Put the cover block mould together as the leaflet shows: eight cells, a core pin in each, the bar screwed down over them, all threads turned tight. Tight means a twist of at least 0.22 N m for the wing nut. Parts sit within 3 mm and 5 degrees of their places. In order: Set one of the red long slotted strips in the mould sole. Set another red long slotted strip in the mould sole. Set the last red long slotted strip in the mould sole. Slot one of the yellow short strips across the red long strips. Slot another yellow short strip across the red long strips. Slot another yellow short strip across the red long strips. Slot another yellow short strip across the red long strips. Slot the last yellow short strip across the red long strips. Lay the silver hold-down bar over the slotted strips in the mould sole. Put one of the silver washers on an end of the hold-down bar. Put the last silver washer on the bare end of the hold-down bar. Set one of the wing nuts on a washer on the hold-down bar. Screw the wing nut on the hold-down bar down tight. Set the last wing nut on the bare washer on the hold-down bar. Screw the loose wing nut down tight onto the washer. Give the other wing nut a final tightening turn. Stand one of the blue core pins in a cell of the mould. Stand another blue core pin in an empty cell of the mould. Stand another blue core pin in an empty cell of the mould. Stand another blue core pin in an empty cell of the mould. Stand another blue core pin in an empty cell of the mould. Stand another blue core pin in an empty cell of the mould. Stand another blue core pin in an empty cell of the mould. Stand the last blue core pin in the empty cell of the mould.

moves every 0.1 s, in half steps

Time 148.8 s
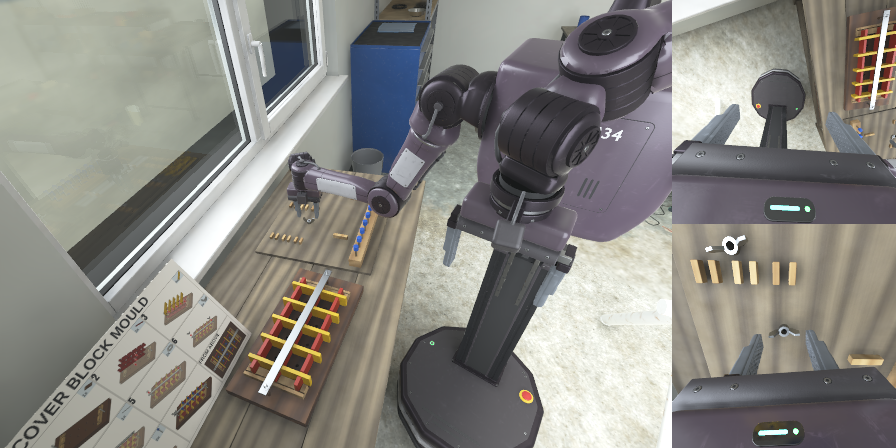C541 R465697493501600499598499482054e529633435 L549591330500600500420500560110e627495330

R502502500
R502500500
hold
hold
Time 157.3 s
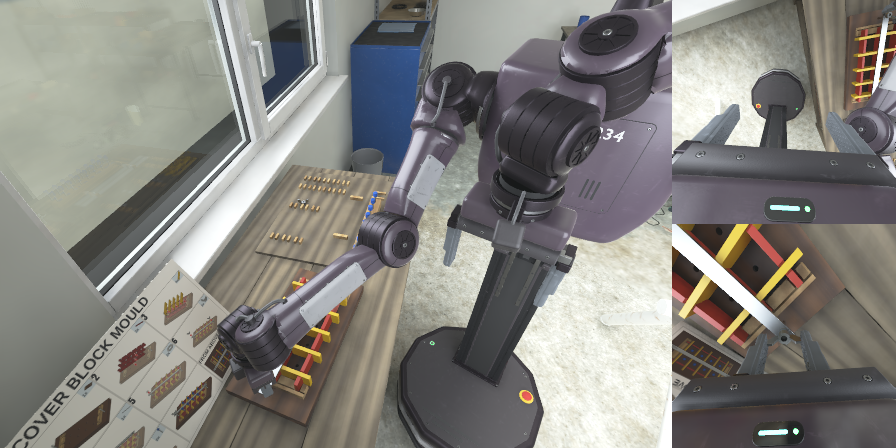C541 R451687339500600500546500411041e520611373 L549591330500600500420500560110e627495330

hold
R502500500500500500511
hold
hold
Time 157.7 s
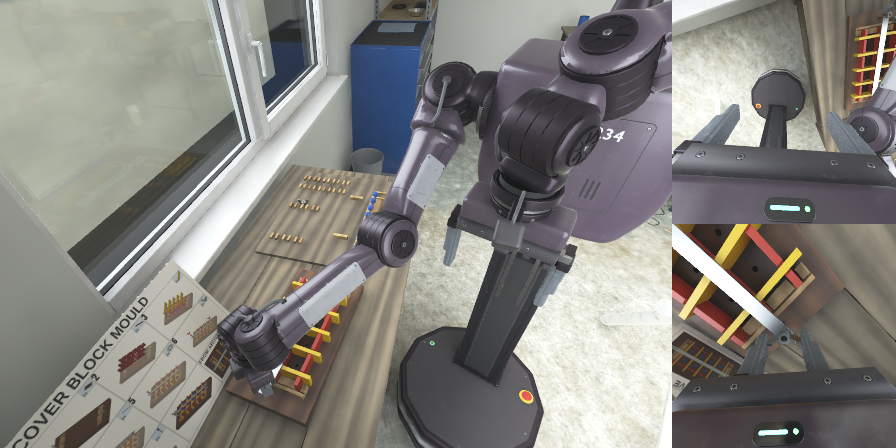C541 R451687339500600500546500411041e520611373 L549591330500600500420500560110e627495330

hold
hold
R502498502
R502496502500476502500
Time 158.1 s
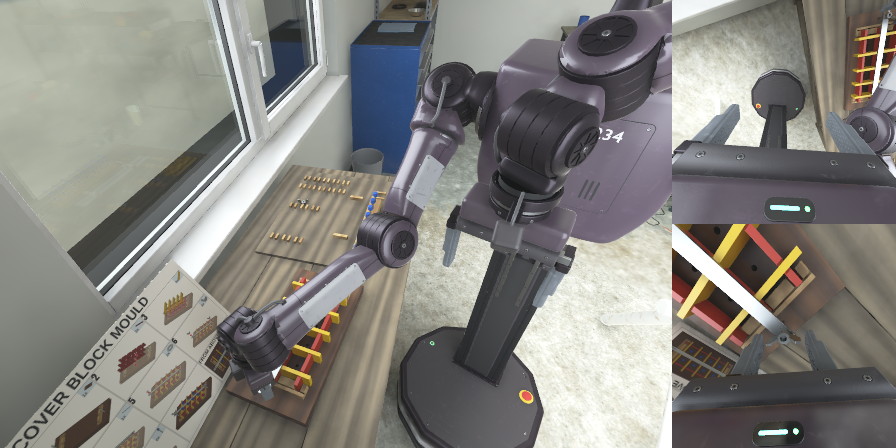C541 R451687339500600500546500411052e520611373 L548591330500600500420500560110e627495330

R504496503500434502500
R504496503500406500500e499520522
R504498503500398500500
R504498503500398500500
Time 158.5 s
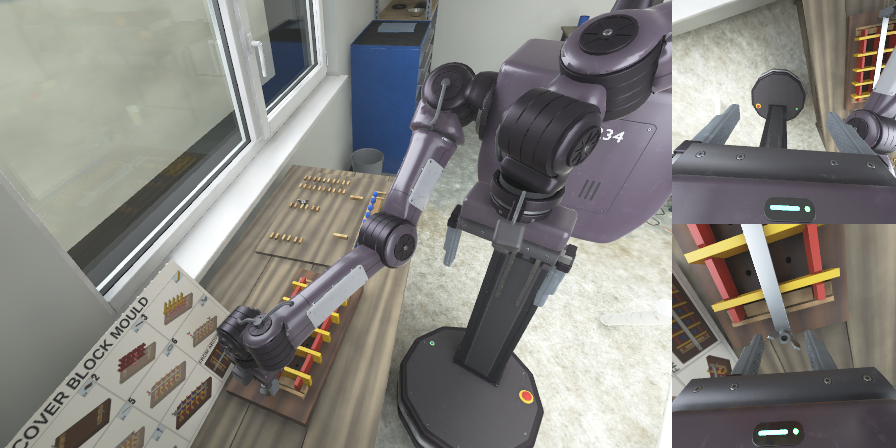C541 R451687339500600500589500455052e521615377 L549591330500600500420500560110e627495330

R502498502500398500500
R504498501500398500500
R504496501500398500500
R504496501500398500500
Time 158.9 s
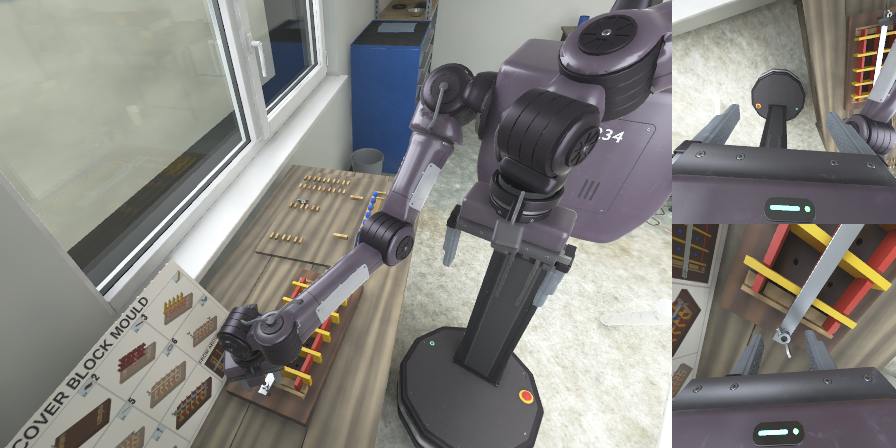C541 R451687339500600500595500532052e521621384 L548591330500600500420500560110e627495330

R504498501500400500500
R504498503500398500500
R502498500498398500500
R502498500498400500500
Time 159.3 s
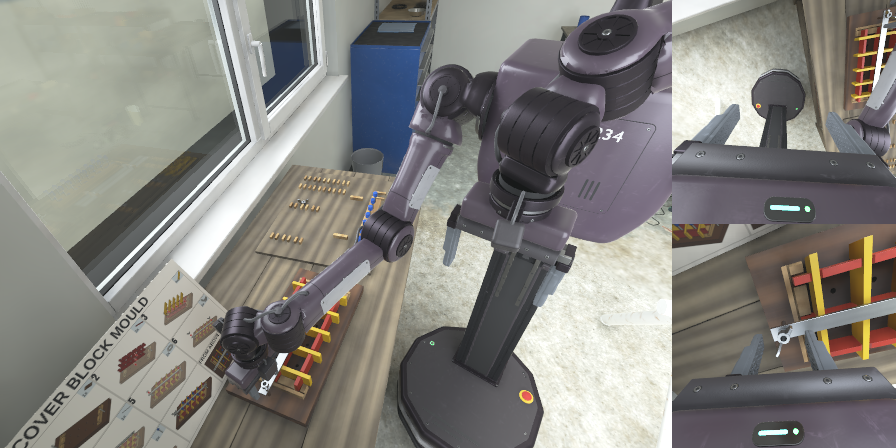C541 R451687339500600500545500590052e522625390 L548591330500600500420500560110e627495330

R502496500500398500500
R504496501500398500500
R504498501500398500500
R502498502500398500500
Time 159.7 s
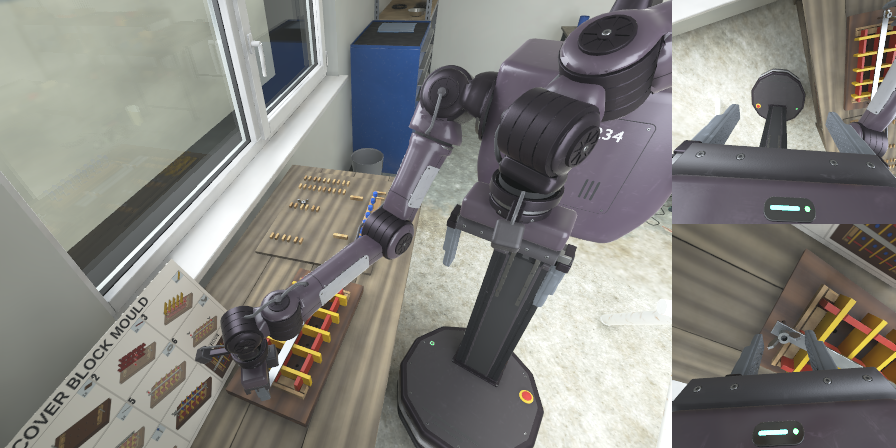C541 R451687339500600500468500595052e523627394 L548591330500600500420500560110e627495330

R502498502500398500500
R502498500500398500500
R504498501500400500500
R504498501500398500500
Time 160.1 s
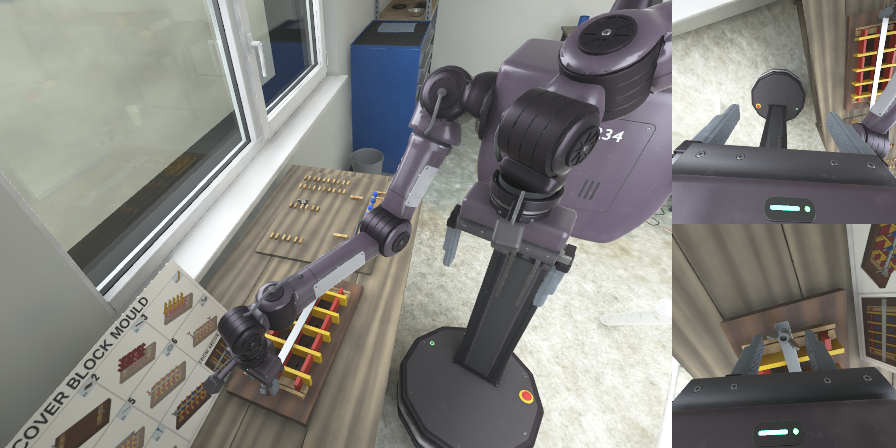C541 R451687339500600500410499545052e522627397 L548591330500600500420500560110e627495330

R504498501500398500500
R502496500500398500500
R502496500500398500500
R502496500500398500500
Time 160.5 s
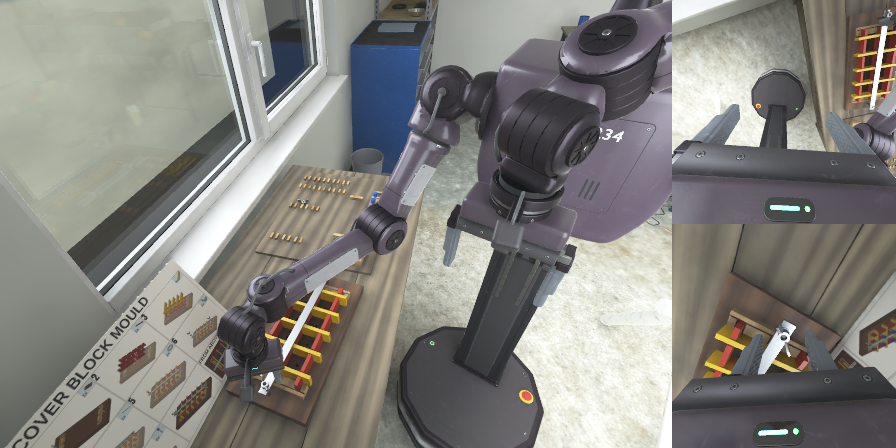C541 R451687339499600500405499468052e519626397 L548591330500600500420500560110e627495330

R504498501500398498500
R504498501500398498500
R504496499500398500500
R502496500500398500500
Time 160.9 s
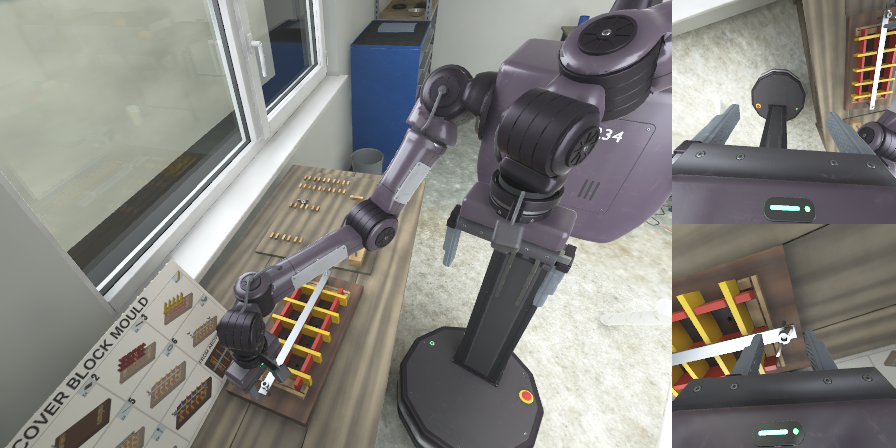C541 R451687339500600500456500410052e514623397 L548591330500600500420500560110e627495330

R502496500500398500500
R504498503500398500500
R504498503500400500500
R504496503500422498500
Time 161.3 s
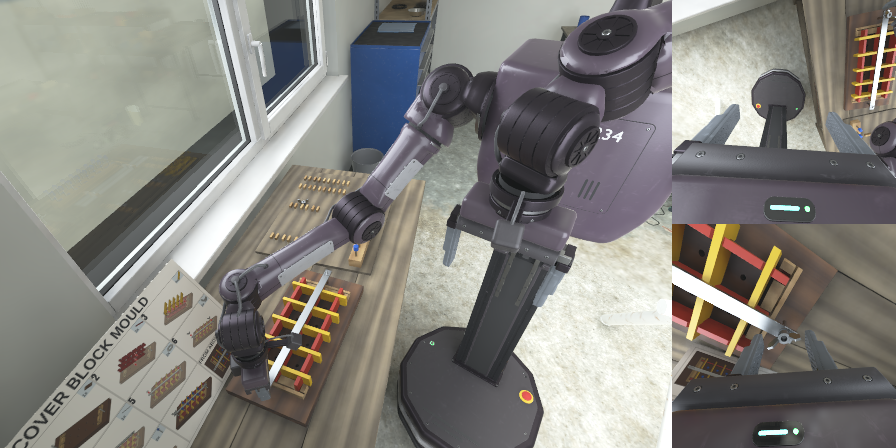C541 R451687339499600500532500405052e506618398 L548591330500600500420500560110e627495330

R504496503500464498500
R504496501500492500500
hold
R504498501500500500460
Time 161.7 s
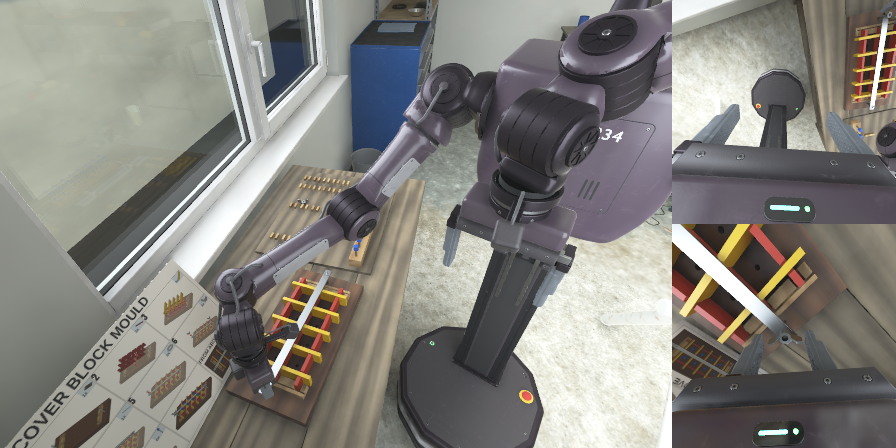C541 R451687339500600500548500412052e505616398 L548591330500600500420500560110e627495330

R504498501500500500460
R504496501500502500460
hold
hold
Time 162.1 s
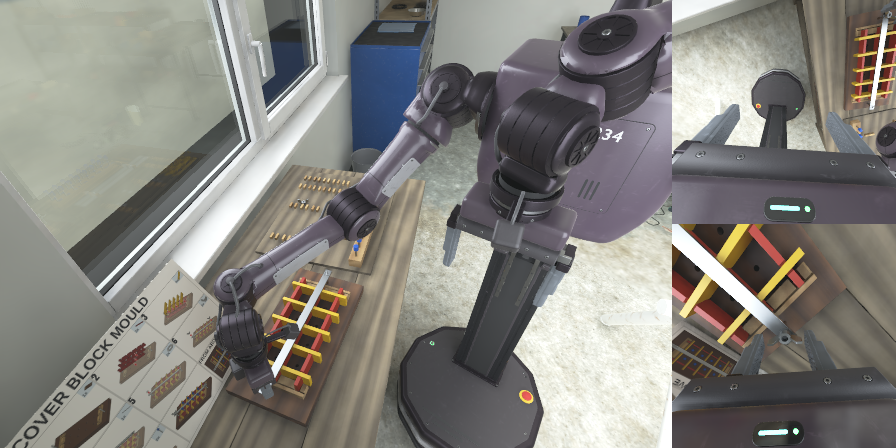C541 R451687339500600500547500412043e504616398 L548591330500600500420500560110e627495330

R504496501500500502460
R502496502500500502490
R502496502500500500490
R502496502500524500490
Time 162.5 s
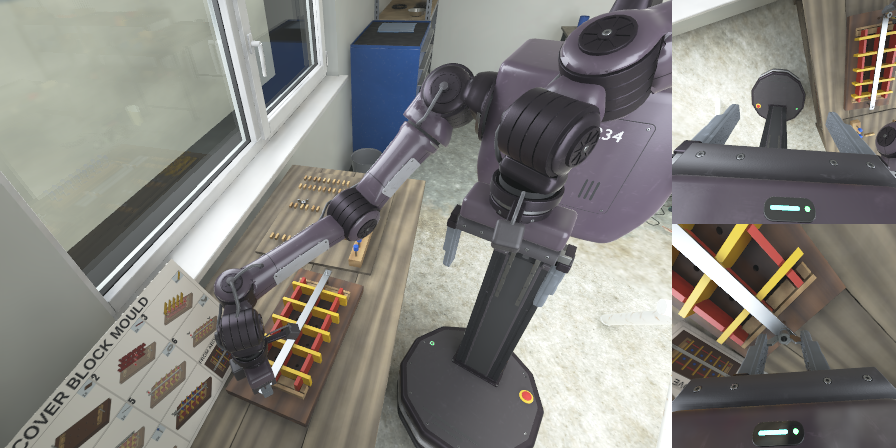C541 R451687339500600500547500412041e505616398 L549591330500600500420500560110e627495330

R502496500500564502500
R502498500500594502500
R502498500500602500500e531524495
R502498500500602500500
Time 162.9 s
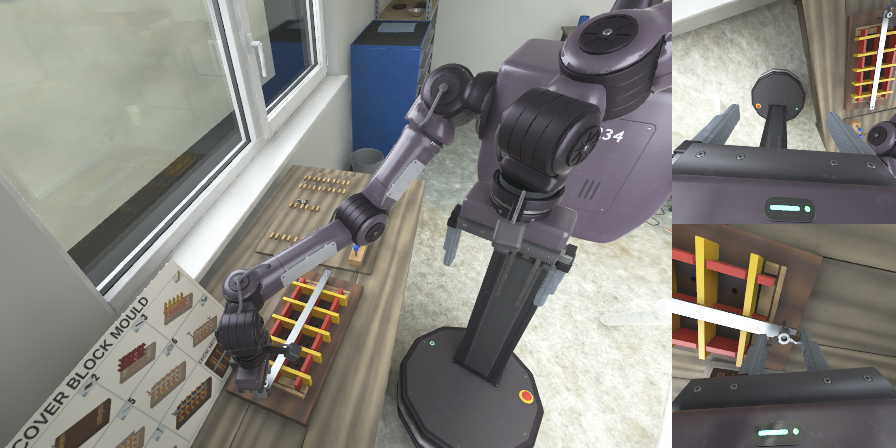C541 R451687339500600500488500401041e510620397 L549591330500600500420500560110e627495330

R504496501500604502500
R504496503500604502500
R504496503498602500500
R504496503500602500500
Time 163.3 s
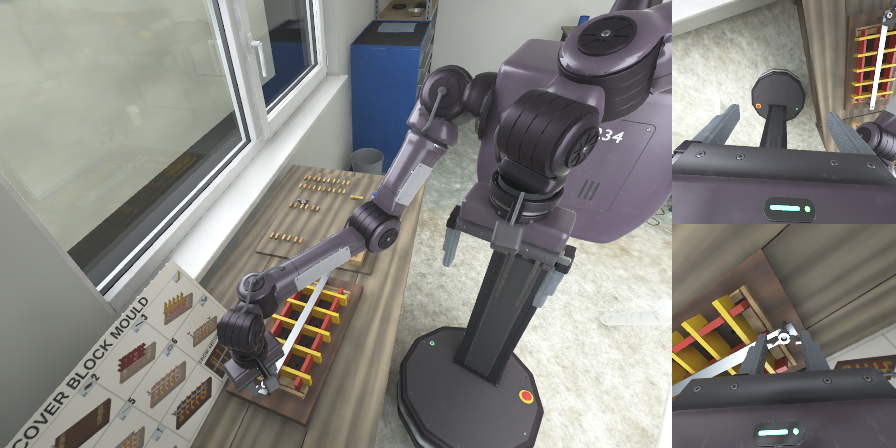C541 R451687339500600500420500439041e517625397 L548591330500600500420500560110e627495330

R504496501500600502500
R504496501500600502500
R504498503500602502500
R504498503500602502500
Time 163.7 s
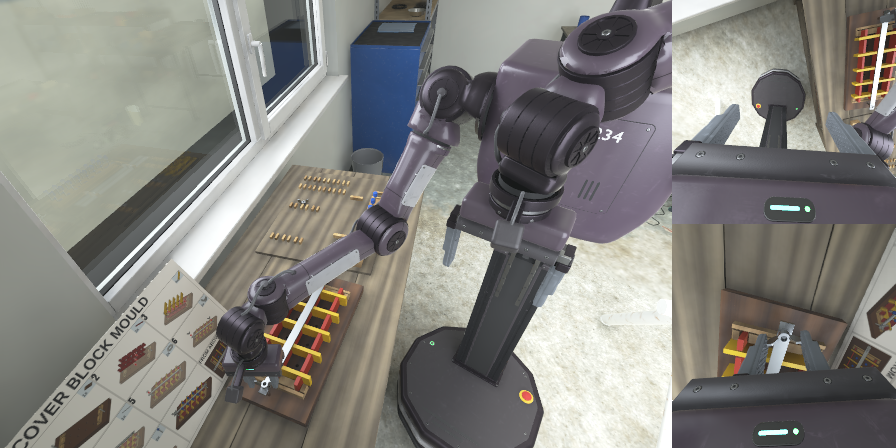C541 R451687339500600500401500513041e521627397 L548591330500600500420500560110e627495330

R504498503500602502500
R504496503500602502500
R504496501500602502500
R504496501500602500500
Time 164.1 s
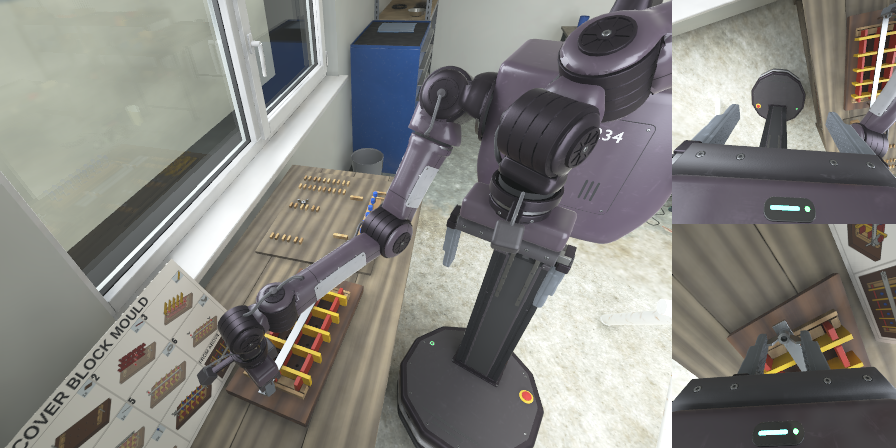C541 R451687339500600500439500579041e523628396 L548591330500600500420500560110e627495330

R504496501500602500500
R504496501502600500500
R504496501500600500500
R504496501500602500500
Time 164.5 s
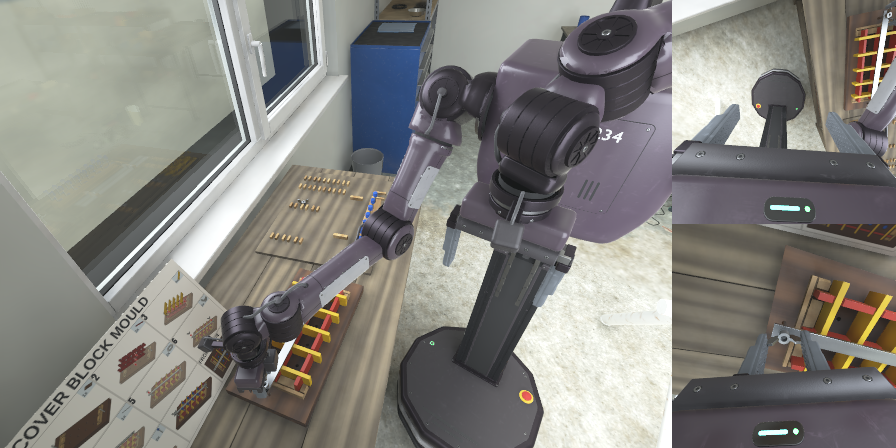C541 R451687339500600500513500599041e523627393 L548591330500600500420500560110e627495330

R504496501500602500500
R504496501500602500500
R504498501500602500500
R504496501500602500500
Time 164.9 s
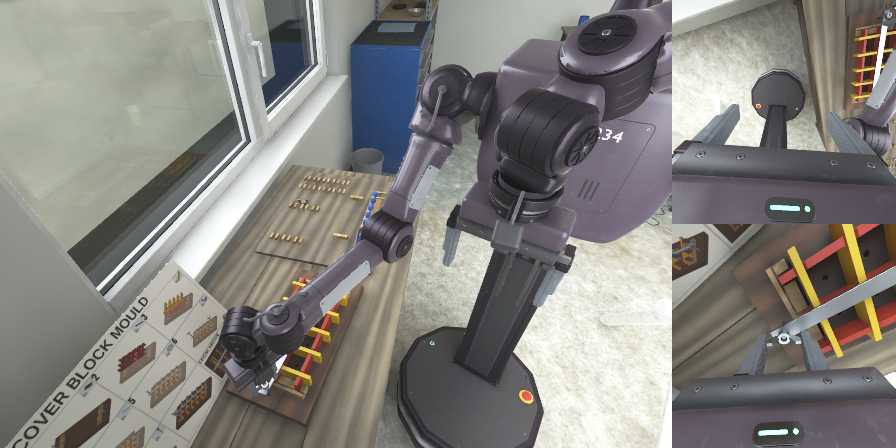C541 R451687339500600500579500561041e522624388 L548591330500600500420500560110e627495330

R504496501500602500500
R504496501500602500500
R504496501500600500500
R504496501500600500500
